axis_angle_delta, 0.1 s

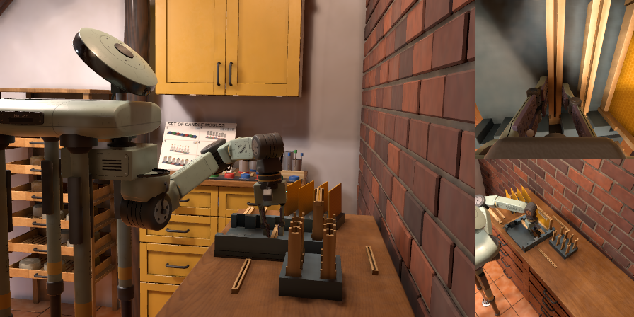R 585 13 39, 10 -1 -100, 100 0 10, 24. Base. Camera 707 -1307 411, -17 98 -12, 99 17 2

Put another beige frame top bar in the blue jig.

position: 0.0 0.0 0.0; gripper: 4.0
base: 0.0 0.0 0.0
